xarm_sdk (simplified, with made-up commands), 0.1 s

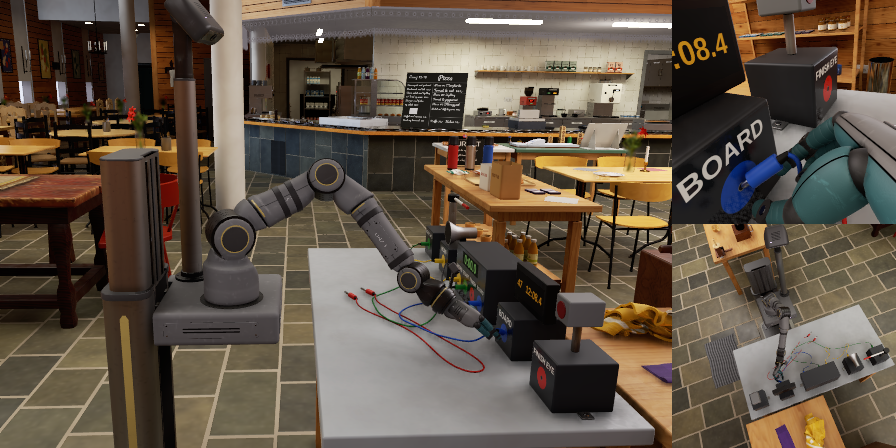R 659 -139 51, 78 13 -62, 17 -99 0, 15, tips 13 20 104, 13 59 105, 6 37 63. Base. Camera 212 -1334 588, 7 97 -23, 100 -7 2
arm.set_servo_cartesian([659.0, -138.8, 50.9, 179.8, -51.9, 10.0])
arm.set_gripper_position(160)
arm.move_thumb(12.7, 20.0, 104.3)
arm.move_index(12.7, 58.8, 105.5)
arm.move_middle(5.7, 36.7, 62.5)
base.move(0.0, 0.0, 0.0)

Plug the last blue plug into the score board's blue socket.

arm.set_servo_cartesian([659.0, -138.2, 50.5, 179.9, -51.9, 10.1])
arm.set_gripper_position(157)
arm.move_thumb(12.8, 20.0, 104.3)
arm.move_index(12.4, 58.7, 105.5)
arm.move_middle(4.7, 35.7, 62.5)
